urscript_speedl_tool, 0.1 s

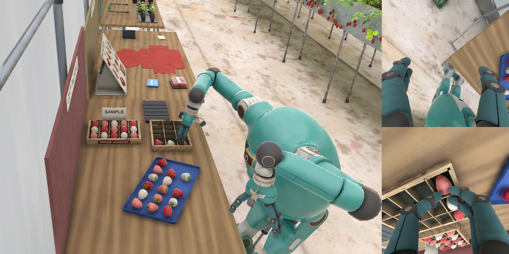R 39 974 1587, -21 98 -1, -22 -6 -97, 12, tips 0 -15 145, 12 15 147, -12 13 146. L 257 802 876, 0 100 0, -82 0 57, 126, tips 0 75 145, 12 -74 147, -12 -74 147. Camera 1027, 4 50 87, 100 -8 0

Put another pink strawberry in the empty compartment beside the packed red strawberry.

speedl(in_tool([-0.022, 0.004, -0.041, 0.00, 0.00, 0.00]), a=5) # right
rq_move(232) # right
set_thumb([0.000, 0.001, 0.012]) # right
set_index([0.000, 0.000, 0.000]) # right
set_middle([0.000, 0.010, 0.000]) # right
speedl(in_tool([0.000, 0.000, 0.000, 0.00, 0.00, 0.00]), a=5) # left
rq_move(0) # left
set_thumb([0.000, 0.000, 0.000]) # left
set_index([0.000, 0.000, 0.000]) # left
set_middle([0.000, 0.000, 0.000]) # left
